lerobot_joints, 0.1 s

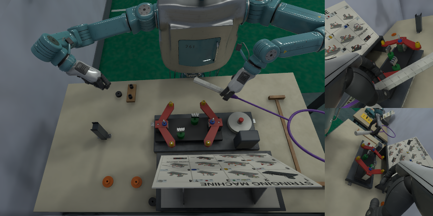R joints 85 77 -40 89 117 -102 -46, 427 -420 348, 0 0 -100, 36 93 0, 22, tips 17 21 106, 17 72 108, 6 44 74. L joints 106 56 -90 135 77 -57 58, 408 94 233, -15 -23 -96, -84 54 1, 20, tips 15 -29 124, 24 -63 125, 6 -64 125. Torso joints 247. Base. Camera 868 -117 972, -47 -8 -88, 0 100 -9
{"right_j1.pos": 85.1, "right_j2.pos": 76.8, "right_j3.pos": -39.8, "right_j4.pos": 88.8, "right_j5.pos": 117.3, "right_j6.pos": -102.5, "right_j7.pos": -46.4, "right_grip.pos": 23, "right_thumb_x.pos": 16.8, "right_thumb_y.pos": 21.3, "right_thumb_z.pos": 106.3, "right_index_x.pos": 16.6, "right_index_y.pos": 72.5, "right_index_z.pos": 107.6, "right_middle_x.pos": 6.3, "right_middle_y.pos": 43.6, "right_middle_z.pos": 74.3, "left_j1.pos": 106.4, "left_j2.pos": 55.8, "left_j3.pos": -89.5, "left_j4.pos": 134.6, "left_j5.pos": 76.7, "left_j6.pos": -56.7, "left_j7.pos": 57.7, "left_grip.pos": 21, "left_thumb_x.pos": 14.9, "left_thumb_y.pos": -28.7, "left_thumb_z.pos": 123.9, "left_index_x.pos": 24.3, "left_index_y.pos": -63.0, "left_index_z.pos": 124.8, "left_middle_x.pos": 5.5, "left_middle_y.pos": -63.9, "left_middle_z.pos": 125.4, "t1.pos": 247.4, "forward.pos": 0.0, "left.pos": 0.0, "turn_left.pos": 0.0}

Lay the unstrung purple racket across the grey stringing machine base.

{"right_j1.pos": 85.2, "right_j2.pos": 76.9, "right_j3.pos": -39.8, "right_j4.pos": 88.8, "right_j5.pos": 117.4, "right_j6.pos": -102.5, "right_j7.pos": -46.4, "right_grip.pos": 23, "right_thumb_x.pos": 16.7, "right_thumb_y.pos": 20.9, "right_thumb_z.pos": 106.3, "right_index_x.pos": 16.7, "right_index_y.pos": 72.3, "right_index_z.pos": 107.5, "right_middle_x.pos": 6.3, "right_middle_y.pos": 43.6, "right_middle_z.pos": 74.4, "left_j1.pos": 108.0, "left_j2.pos": 44.4, "left_j3.pos": -90.5, "left_j4.pos": 134.9, "left_j5.pos": 67.2, "left_j6.pos": -62.9, "left_j7.pos": 78.0, "left_grip.pos": 5, "left_thumb_x.pos": 18.5, "left_thumb_y.pos": -56.0, "left_thumb_z.pos": 113.6, "left_index_x.pos": 21.8, "left_index_y.pos": -48.8, "left_index_z.pos": 120.0, "left_middle_x.pos": 5.2, "left_middle_y.pos": -50.1, "left_middle_z.pos": 118.8, "t1.pos": 247.0, "forward.pos": 0.0, "left.pos": -0.1, "turn_left.pos": 0.0}
